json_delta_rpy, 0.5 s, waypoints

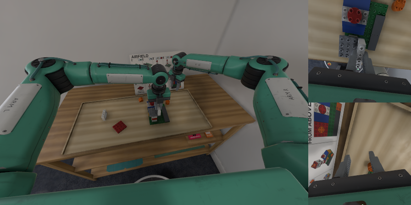R 728 -213 95, 0 0 -100, -83 -56 0, 46. L 511 -66 129, -1 -2 -100, 7 -100 2, 14. Base. Camera 134 -8 571, 69 -6 -73, -9 -100 0

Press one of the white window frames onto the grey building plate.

{"right": {"position": {"x": 1.0, "y": 0.0, "z": -0.9}, "rotation": {"roll": 0.0, "pitch": 0.1, "yaw": 0.0}}, "left": {"position": {"x": 0.4, "y": 0.0, "z": -1.1}, "rotation": {"roll": 0.1, "pitch": 0.2, "yaw": 0.0}, "grip": 0.06}, "base": {"forward": -0.1, "left": 0.1, "turn_left": 0.0}}
